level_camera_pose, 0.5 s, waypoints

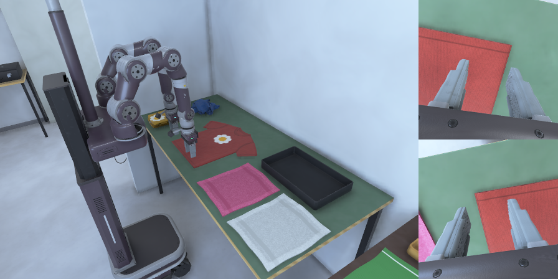R -153 758 1134, -1 100 -1, -48 0 88, 50. L -265 759 1378, 1 100 0, -49 0 87, 50. Base. Camera 1629, -4 52 85, 100 7 0
R462690533499600499452500588050 L434690595501600500451500587050 B500500500

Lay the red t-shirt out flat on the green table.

R461694537499600499452500587050 L431694594500600501451500587050
